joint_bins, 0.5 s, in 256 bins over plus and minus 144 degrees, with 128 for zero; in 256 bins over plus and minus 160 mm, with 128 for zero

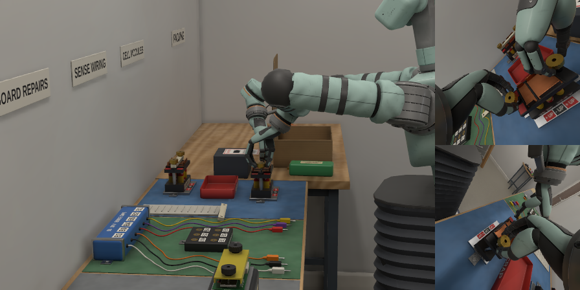R joints 89 34 -64 67 143 -93 -41, 546 -13 104, -1 0 -100, -43 90 0, 21, tips 12 23 105, 20 58 105, 6 56 105. L joints 103 49 -89 115 91 -104 145, 517 87 106, 0 -1 -100, -94 -33 0, 22, tips 11 -22 104, 21 -56 105, 5 -56 105. Torso joints 187. Base. Camera -158 1971 588, 39 -90 -21, -92 -39 -2

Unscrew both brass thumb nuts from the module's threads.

134 140 114 155 84 159 199 93 128 124 128 128 129 128 128 131 128 116 140 139 127 125 168 47 91 128 131 128 128 126 128 128 126 128 128 128 128 128
